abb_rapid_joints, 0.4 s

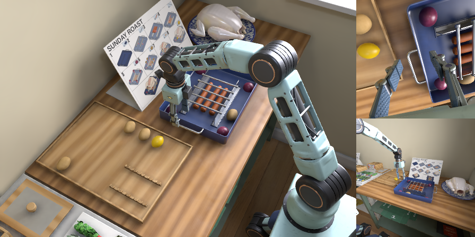R joints 21 36 11 87 -14 59 -6, 549 -154 96, -5 -8 -99, 1 -100 8, 64. Torso joints 352. Base. Camera 130 609 1148, 31 -55 -78, -87 -49 0
MoveAbsJ [21.3,36.2,10.9,87.5,-13.7,59.5,-5.7], vmax, fine, tool0;
g_MoveTo 64.1;
Set_torso [351.6];
Set_base [0.0,0.0,0.0];

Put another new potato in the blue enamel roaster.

MoveAbsJ [12.5,44.6,11.1,72.6,-14.0,66.6,0.9], vmax, fine, tool0;
g_MoveTo 67.1;
Set_base [0.0,-0.1,0.0];
